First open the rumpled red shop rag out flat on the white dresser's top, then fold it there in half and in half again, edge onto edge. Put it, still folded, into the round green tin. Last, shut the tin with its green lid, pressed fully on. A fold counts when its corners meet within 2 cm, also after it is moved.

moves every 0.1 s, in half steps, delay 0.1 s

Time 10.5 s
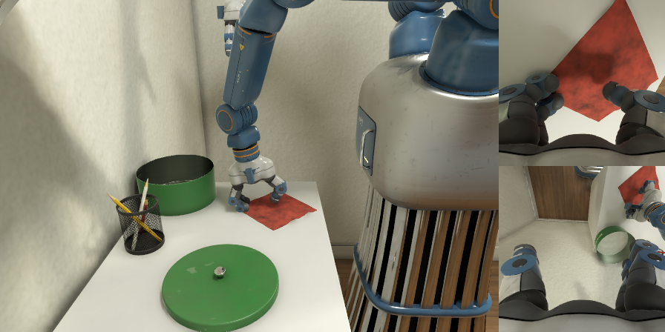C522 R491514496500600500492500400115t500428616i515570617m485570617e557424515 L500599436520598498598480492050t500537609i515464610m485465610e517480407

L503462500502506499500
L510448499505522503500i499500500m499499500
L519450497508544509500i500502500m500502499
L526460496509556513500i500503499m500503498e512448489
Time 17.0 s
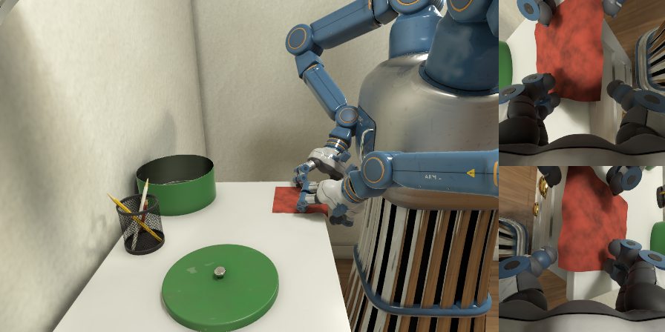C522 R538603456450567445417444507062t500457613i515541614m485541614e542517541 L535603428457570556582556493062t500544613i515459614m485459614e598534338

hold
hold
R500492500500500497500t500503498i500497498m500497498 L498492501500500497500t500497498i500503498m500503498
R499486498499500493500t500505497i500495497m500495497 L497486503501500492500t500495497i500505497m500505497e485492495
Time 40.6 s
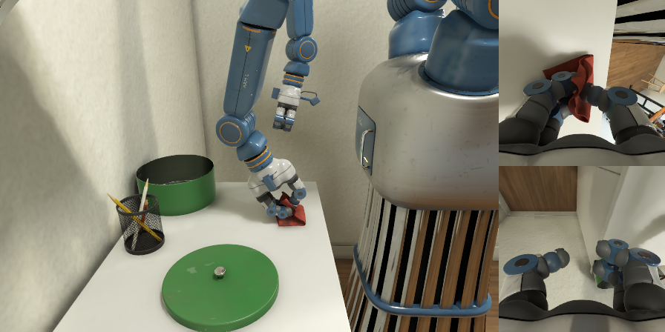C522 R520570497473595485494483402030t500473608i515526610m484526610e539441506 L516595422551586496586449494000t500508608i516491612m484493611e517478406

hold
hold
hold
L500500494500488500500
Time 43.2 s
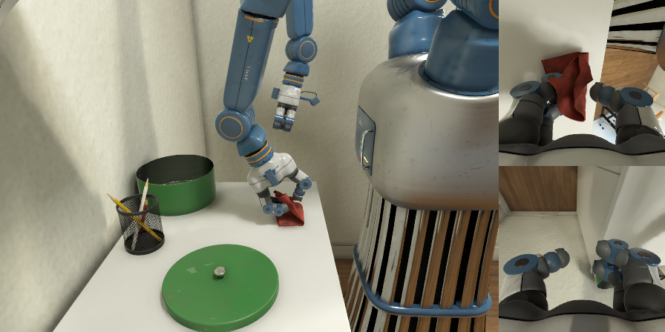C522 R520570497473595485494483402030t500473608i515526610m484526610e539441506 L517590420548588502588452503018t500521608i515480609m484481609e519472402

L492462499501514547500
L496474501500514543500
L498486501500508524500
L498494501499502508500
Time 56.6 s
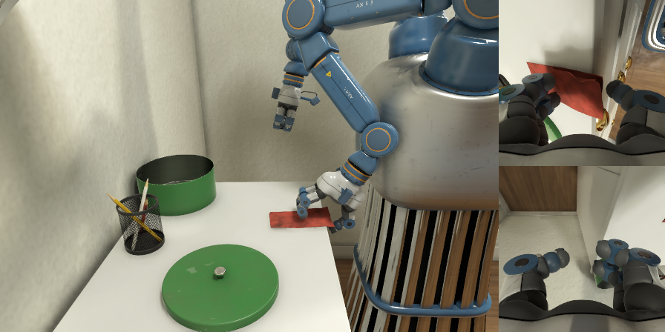C522 R520570497473595485494483402030t500473608i515526610m484526610e539441506 L534603421446584504584554493061t500543612i515459614m484459614e532498457

L497484500498500486500t500495497i500505497m500504497
L500482500499500487500t500495497i500505497m500505497e495458497
L497484500499500487500t500496498i500505498m500505498e496458495
L497488500498500486500t500496498i500505498m500505498e496460493
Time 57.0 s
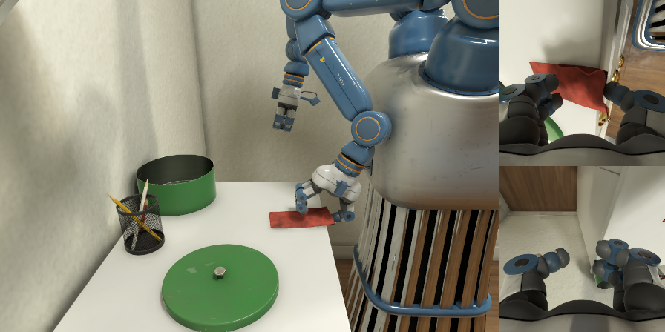C522 R520570497473595485494483402030t500473608i515526610m484526610e539441506 L533599421455589503589545493051t500537609i515464611m485463611e531489456

L497492500500500484500t500496499i500504499m500504499e496466490
L496494501501500486500t500496499i500504499m500504499e492466485
L497498500499500487500t500495500i500505500m500506500
L497500500499500487500t500495500i500505500
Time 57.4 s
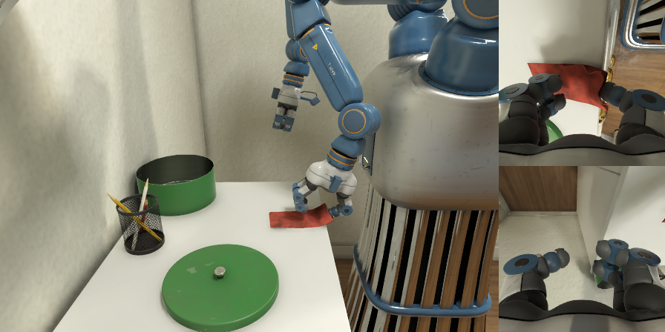C522 R520570497473595485494483402030t500473608i515526610m484526610e539441506 L532598421465594503593535493042t500533608i515468609m485468610e530481453

L500502500498500489500t500495500i500505500m500505500
L503502500498500491500t500495500i500505500m500506500
L506502500500500494500t500495500i500505500m500506500
L507502499t500495500i500505500m500506500
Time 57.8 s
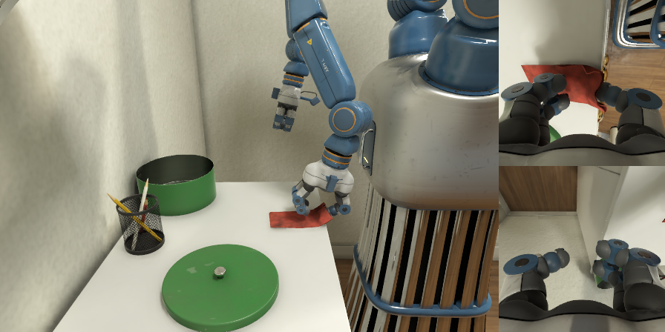C522 R520570497473595485494483402030t500473608i515526610m484526610e539441506 L532598421472596502596528492033t500528608i515473609m485473610e529478451

L507502499t500495500i500505500m500506499
Lt500495500i500505500m500506499
L506500500t500495500i500505500m500506500
L507500499t500495500i500505500m500505500
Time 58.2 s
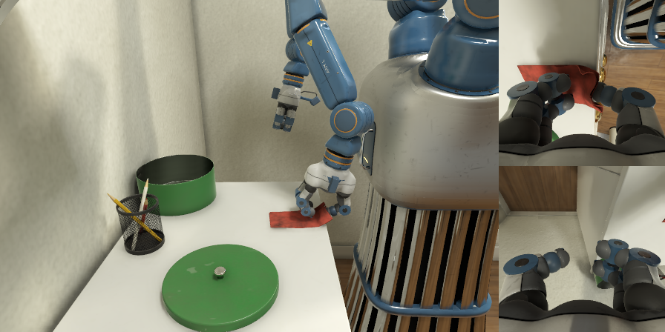C522 R520570497473595485494483402030t500473608i515526610m484526610e539441506 L534598421473596502596527492021t500522608i515479610m485480609e528478450

L507502499t500495500i500505500m500505500
L507502499t500495500i500505500m500506500
Lt500495500i500506500m500506501
L504500499t500495500i500506501m500507502
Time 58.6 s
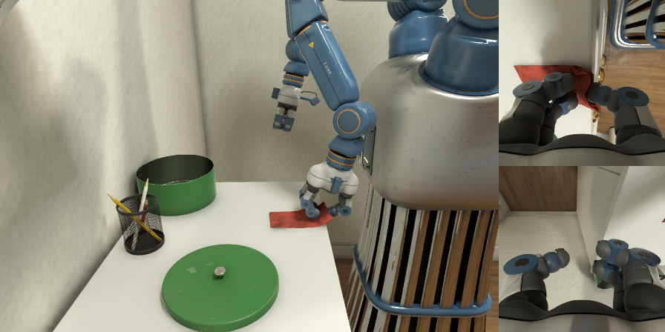C522 R520570497473595485494483402030t500473608i515526610m484526610e539441506 L535599421473596502596527492012t500518608i515483610m485484610e528479451

Lt500495500i500507502m500507501
Lt500495500i500507501m500506500
Lt500495500i500506500m500505499
Lt500495500i500505499m500504499
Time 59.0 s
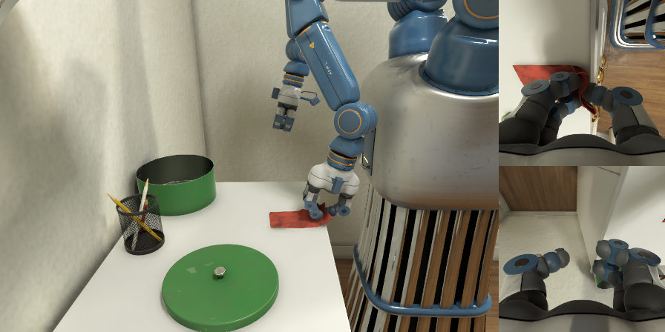C522 R520570497473595485494483402030t500473608i515526610m484526610e539441506 L536599421473596502596527492000t500512608i515490612m485492612e528479451

Lt500494499m500504498
Lt500494499i500504498m500504498
Lt500499499i500505497m500505497
Lt500498498i500501499m500502499
Lt500496496i500503497m500503497
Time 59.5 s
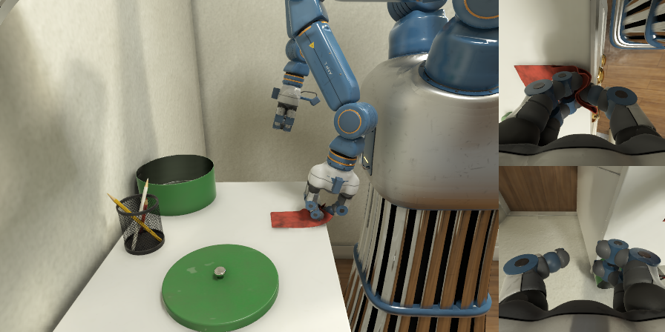C522 R520570497473595485494483402030t500473608i515526610m484526610e539441506 L535599421473596502596527492000t500509609i516492612m484493612e528479451

Lt500494496i500504497m500504497
L498498501499500498500t500493495i500505496m501505496
L491484502499498487500
L481470503499498474500
L473464502499498469500
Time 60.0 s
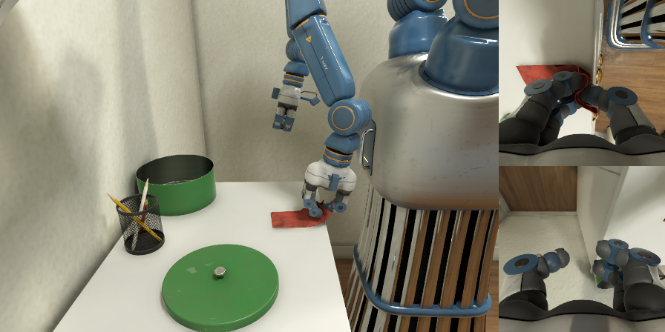C522 R520570497473595485494483402030t500473608i515526610m484526610e539441506 L534597421479598502598521493000t500508609i516492612m484493612e528476449

L469466501499498466500
L464472502498500462500i499505497
L460476500497500460500
L456484499497500460500
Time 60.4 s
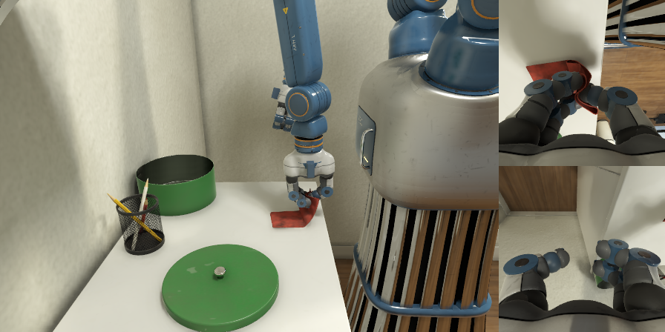C522 R520570497473595485494483402030t500473608i515526610m484526610e539441506 L527590422506600500600494493000t500508609i516492612m484493612e524459427

L455494500497500460500
L459504499497500463500
L464514502498500464500
L469520504499500472500
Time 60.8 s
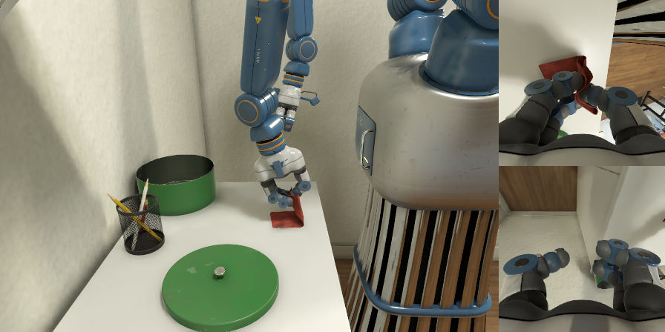C522 R520570497473595485494483402030t500473608i515526610m484526610e539441506 L517590422534594497594466494000t500508609i516492612m484493611e520465404

L473522502499500477500
L477520501500500482500
L480518502499500487500
L487510501499500493500
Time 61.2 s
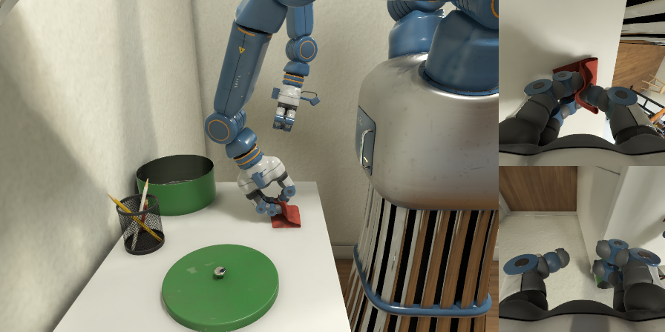C522 R520570497473595485494483402030t500473608i515526610m484526610e539441506 L511594422550587497586450494000t500508609i516492612m484493611e517480402

hold
L500500500
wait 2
L502498499t500499497i499501497m501501497
L504498499t500507499i499493500m501493499
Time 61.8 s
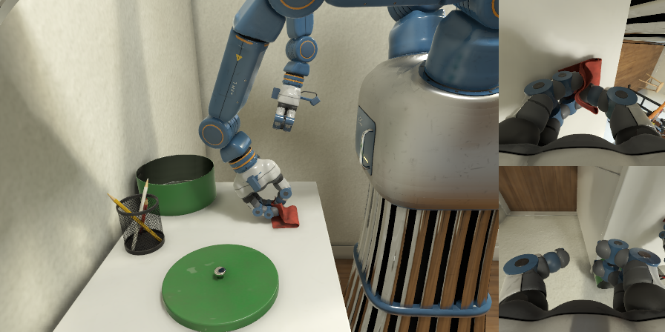C522 R520570497473595485494483402030t500473608i515526610m484526610e539441506 L509595423552586497585448494000t500508609i516492612m484493611e517484403

L504498499t500512499i499489499m501490498
L504496499t500513500i499487500m501487500
L506496500t500509500i500491499m500491499
L506498500503500500500i500496499m500494500
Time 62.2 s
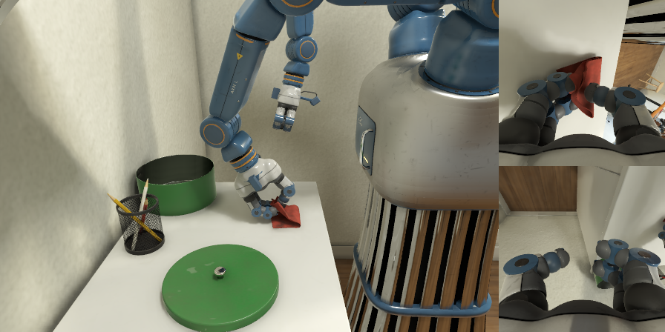C522 R520570497473595485494483402030t500473608i515526610m484526610e539441506 L510595422552586496585448495009t500517608i515485610m485486609e517483402

L504498499
L503494500m500499500
L496478501501500504500
L487460501499500511500
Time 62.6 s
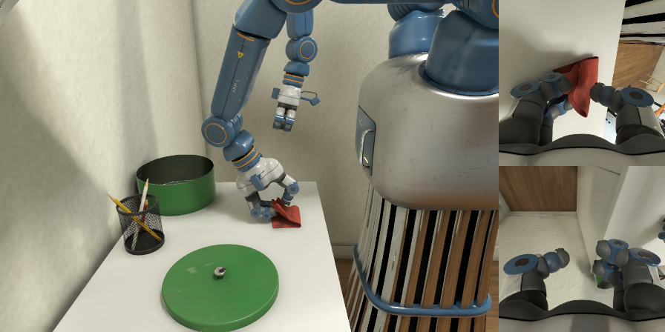C522 R520570497473595485494483402030t500473608i515526610m484526610e539441506 L511594422552586498585448494018t500521608i515481609m485481609e517482401

L484452500500500527500
L487454501502502541500
L492462499501502547500
L496472501500502543500
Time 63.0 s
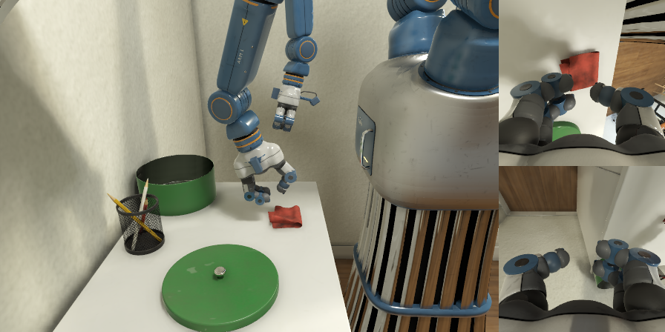C522 R520570497473595485494483402030t500473608i515526610m484526610e539441506 L508585422534594498594466493018t500521608i515481609m485480609e520466401

L498484501501502526500
hold
hold
L500500500
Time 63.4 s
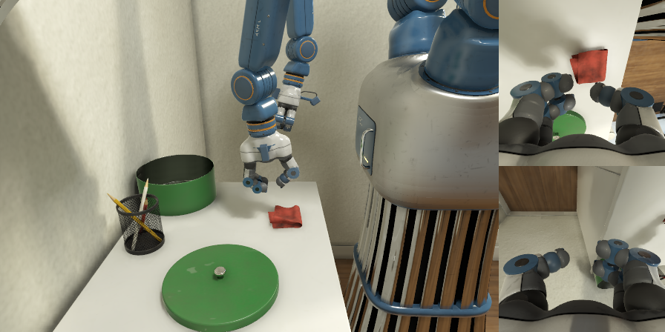C522 R520570497473595485494483402030t500473608i515526610m484526610e539441506 L507581423514599498599486492018t500521608i515481609m485481609e523456406

L503504503500500503500
L509526513501500523500
L517550522503500540500
L520556525504500541500
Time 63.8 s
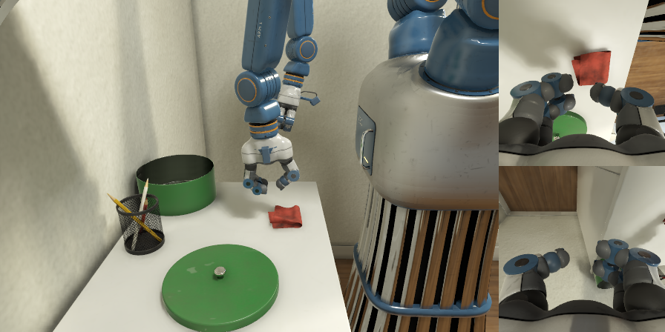C522 R520570497473595485494483402030t500473608i515526610m484526610e539441506 L508584423507600499599493492018t500521608i515481609m485481609e523456411

L514552519502500538500
L504544507501500526500
L499534498499500511500
L496524495500500503500
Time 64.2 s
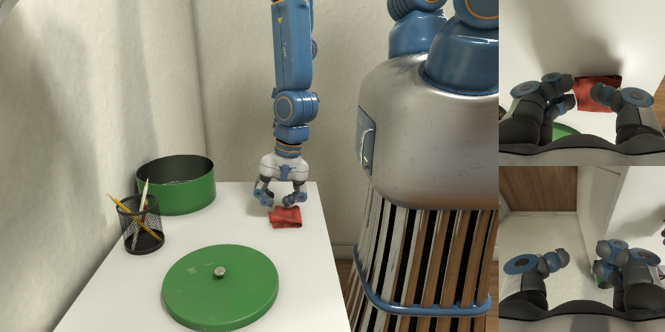C522 R520570497473595485494483402030t500473608i515526610m484526610e539441506 L511595428481598502598519492018t500521608i515481609m485481609e527467443

L490512498
L487502498
L489500496
L493500498
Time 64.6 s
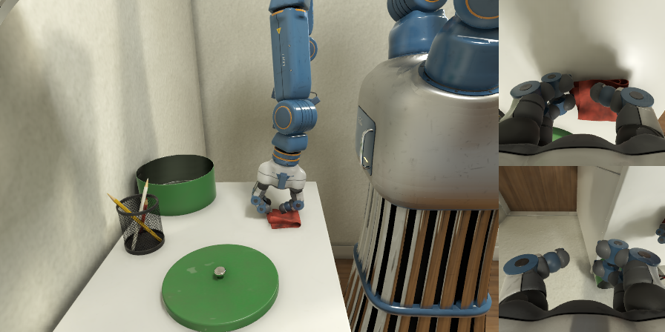C522 R520570497473595485494483402030t500473608i515526610m484526610e539441506 L509598427480598501598521492018t500521608i515481609m485481609e526470443

L497498500
hold
hold
L508484501e508486509
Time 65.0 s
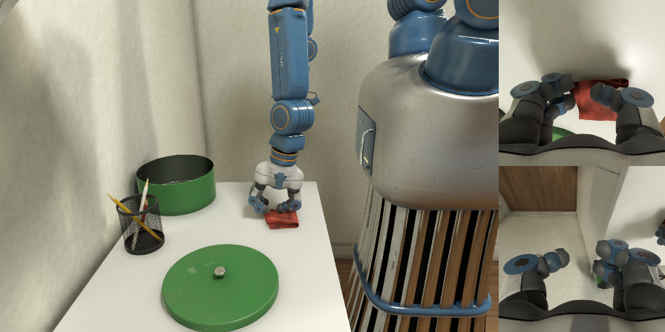C522 R520570497473595485494483402030t500473608i515526610m484526610e539441506 L508598427479598502598521492018t500521608i515481609m485481609e526470442

L518468503e515472514
L535476507e518480527
L548492506
L535508504
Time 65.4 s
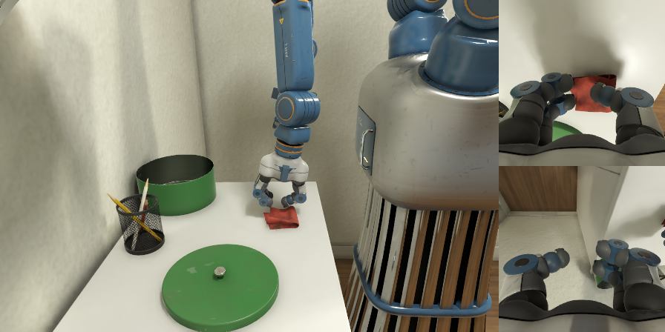C522 R520570497473595485494483402030t500473608i515526610m484526610e539441506 L512594428479598502598521492018t500521608i515481609m485481609e529466445

L515518502
L500514500
L492504499
L490500501
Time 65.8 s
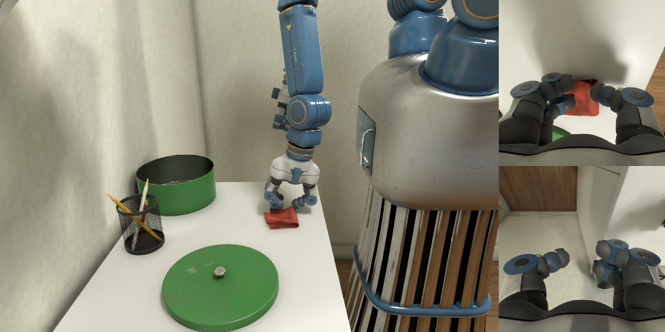C522 R520570497473595485494483402030t500473608i515526610m484526610e539441506 L516596428479598502598521492018t500521608i515481609m485481609e530469449

L492500499
hold
L497498500
hold
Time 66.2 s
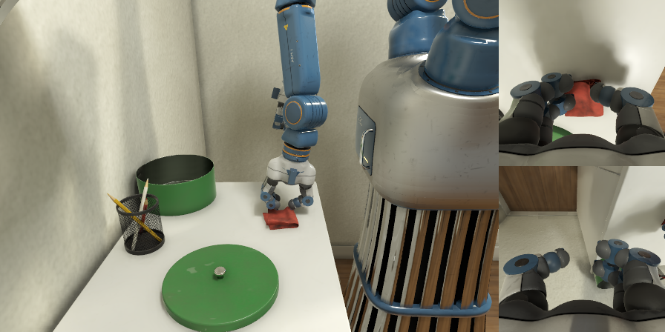C522 R520570497473595485494483402030t500473608i515526610m484526610e539441506 L515597428480598502598521492018t500521608i515481609m485481609e529469448

hold
L500482497500498494500
L499464493501496489500
L494456481500492482500
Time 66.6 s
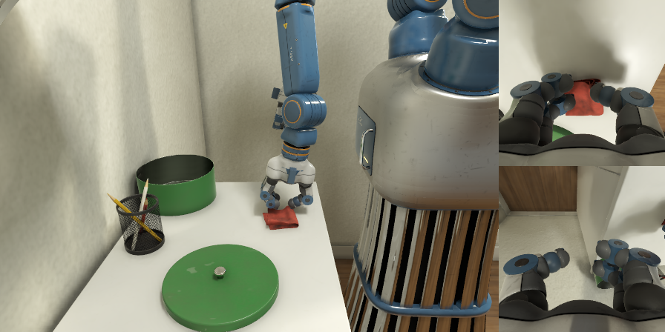C522 R520570497473595485494483402030t500473608i515526610m484526610e539441506 L514595428481598501598519493018t500521608i515481609m485481609e528467446

L489458470499488477500
L486464469500488479500
L489472475501490483500
L494482484499494490500
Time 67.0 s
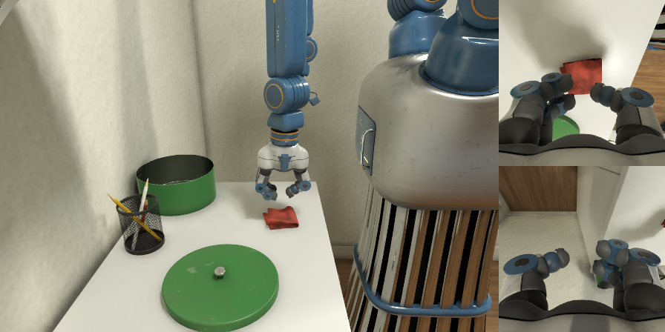C522 R520570497473595485494483402030t500473608i515526610m484526610e539441506 L512586423496600500600504500018t500521608i515481609m485481609e525455423

hold
hold
hold
L502524499500498500500
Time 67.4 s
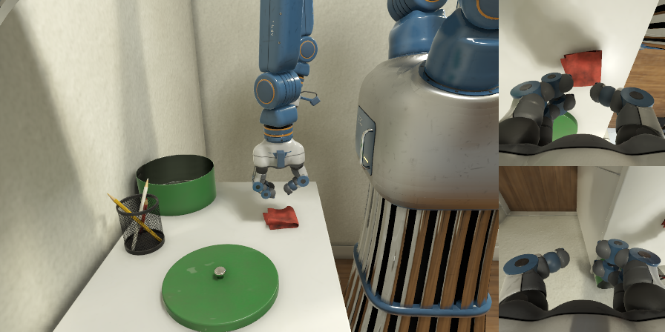C522 R520570497473595485494483402030t500473608i515526610m484526610e539441506 L511584421500600500600500503018t500521608i515481609m485481609e525454415

L504548499501496502500
L504556499500494503500
L503552497500496503500
L502544499500498506500
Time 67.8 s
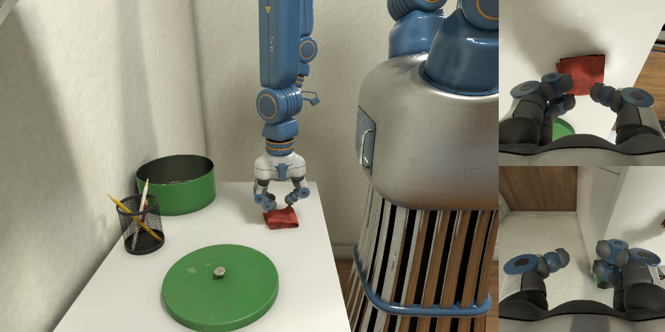C522 R520570497473595485494483402030t500473608i515526610m484526610e539441506 L512592420500600500600500505018t500521608i515481609m485481609e522461419

L502534499500498506500
L501518502
L504506502500502503500
L523500499501504502500t500500501
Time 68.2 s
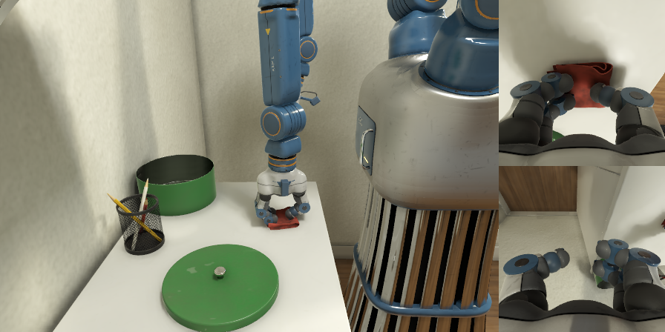C522 R520570497473595485494483402030t500473608i515526610m484526610e539441506 L512600420497600500600503507018t500521607i515481609m485481609e520469424

L541500496500508500500t500500501
L551500495500510500500
L553500496500510500500e511510549
L553502496500510500500t500501501e511512549
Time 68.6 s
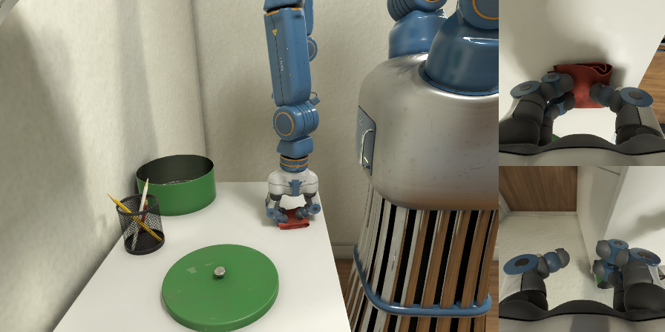C522 R520570497473595485494483402030t500473608i515526610m484526610e539441506 L519600419496600500600504501017t500520607i515481609m485481609e522469430

L551500495500512500500e511514543
L549500495499510498500
L541498496499508498500
L524482497
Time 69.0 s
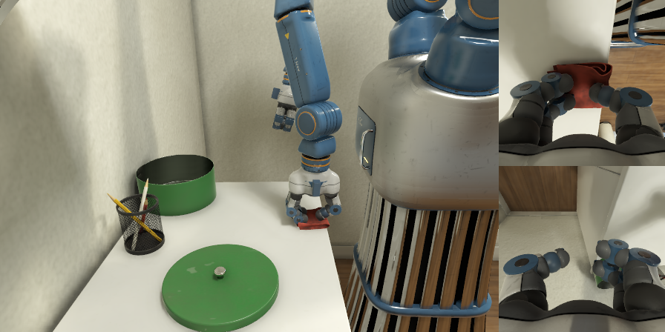C522 R520570497473595485494483402030t500473608i515526610m484526610e539441506 L530600418496600500600504494017t500520607i515481609m485481609e524472439

L510466499500502497500t500501501
L501460502500500494500
L500466500500500494500
L500480500t500500499
